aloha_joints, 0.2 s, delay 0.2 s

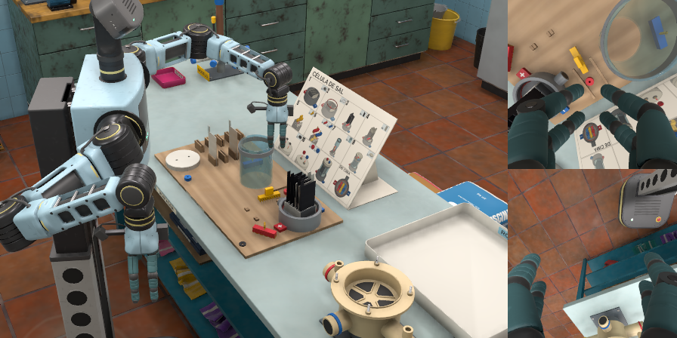R joints 109 147 -80 136 -86 115 79, 132 -490 319, 0 0 -100, 0 100 0, 112, tips 19 -66 131, 19 66 131, -19 66 131, -19 -66 131. L joints 89 50 -96 96 -92 82 127, 501 228 206, 1 -1 -100, 17 99 0, 17, tips 18 17 131, 19 -17 131, -19 -17 131, -19 17 131. Torso joints 825. Base. Camera 248 -1570 1248, 8 84 -53, 100 -10 0
[1.547, 0.870, -1.682, 1.673, -1.603, 1.431, 2.209, 0.16, 0.018, 0.017, 0.131, 0.019, -0.017, 0.131, -0.019, -0.017, 0.131, -0.019, 0.017, 0.131, 1.901, 2.562, -1.405, 2.380, -1.510, 2.011, 1.379, 1.00, 0.019, -0.066, 0.131, 0.019, 0.066, 0.131, -0.019, 0.066, 0.131, -0.019, -0.066, 0.131, 0.825, 0.000, 0.000, 0.000]

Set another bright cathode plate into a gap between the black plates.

[1.539, 1.231, -1.718, 1.851, -1.629, 1.404, 1.559, 0.16, 0.018, 0.017, 0.131, 0.019, -0.017, 0.131, -0.019, -0.016, 0.131, -0.019, 0.016, 0.131, 1.901, 2.560, -1.404, 2.380, -1.510, 2.011, 1.382, 1.00, 0.019, -0.066, 0.131, 0.019, 0.066, 0.131, -0.019, 0.066, 0.131, -0.019, -0.066, 0.131, 0.825, 0.000, 0.000, 0.000]
